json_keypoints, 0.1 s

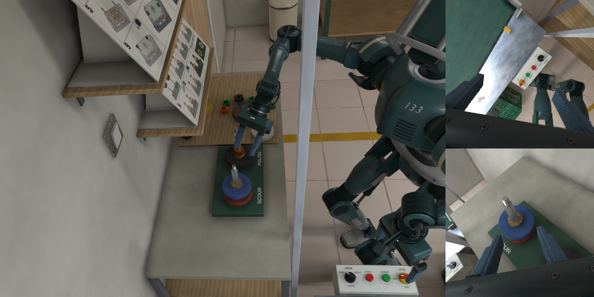R 559 -144 990, 58 40 -71, 56 -83 0, 54. L 349 360 1011, 0 0 -100, 0 -100 0, 110. Base. Camera 781 654 1906, -13 -66 -74, -94 31 -12
{"right": {"points": [488.7, -191.2, 1075.0, 537.8, -112.8, 989.9, 579.7, -174.3, 990.1]}, "left": {"points": [348.9, 360.5, 1131.4, 349.0, 295.5, 1011.4, 348.8, 425.5, 1011.4]}, "base": [0.0, 0.0, 0.000]}

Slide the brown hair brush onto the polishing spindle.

{"right": {"points": [468.3, -231.4, 1101.6, 520.6, -155.4, 1016.2, 559.4, -219.1, 1015.9]}, "left": {"points": [348.9, 360.5, 1131.8, 349.0, 295.6, 1011.8, 348.9, 425.6, 1011.9]}, "base": [0.0, -0.1, 0.000]}
